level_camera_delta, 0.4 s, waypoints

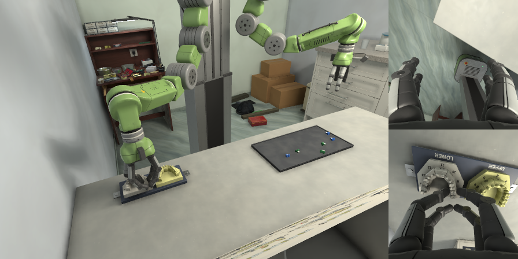R -182 460 487, 7 99 -12, 84 1 54, 11, tips 18 -14 147, 18 14 147, -18 8 144, -18 -8 144. L 661 382 1009, 0 100 0, -66 0 -75, 126, tips 18 74 147, 18 -74 147, -18 -74 147, -18 74 147. Base. Camera 504, -4 50 86, 100 7 0

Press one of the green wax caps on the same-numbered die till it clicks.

R500500500500501500505t500498500i500502500m500505501r500495501 L500500500500500500500 B500500500
